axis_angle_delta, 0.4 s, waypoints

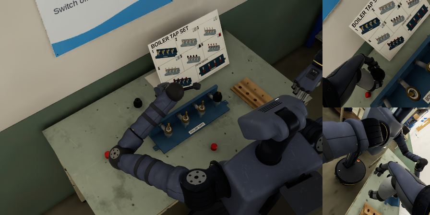R 230 -330 1092, 0 0 -100, -34 94 0, 53, tips 15 13 124, 24 81 125, 6 81 125, -10 40 66, -22 39 60. L 539 101 951, 1 1 -100, -99 12 -1, 35, tips 15 -22 124, 24 -71 125, 6 -71 125, -10 -42 56, -22 -42 51. Base. Camera -253 512 2139, 53 -25 -81, -43 -90 0

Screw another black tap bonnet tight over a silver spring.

right position: 0.0 0.0 0.0; rotation: 0.91 -0.35 -0.24 0.1; gripper: 5.4; thumb: 0.0 0.0 0.0; index: 0.1 0.0 0.0; middle: 0.0 0.0 0.0; ring: 0.0 0.0 0.0; little: 0.0 0.0 0.0
left position: -6.3 -13.8 2.7; rotation: -0.02 0.02 1.00 7.6; gripper: 2.0; thumb: 0.3 -2.7 -0.8; index: -0.2 1.3 -0.3; middle: 0.0 1.4 -0.5; ring: 0.0 -0.1 0.0; little: 0.0 0.0 0.0
base: 0.0 0.0 0.0
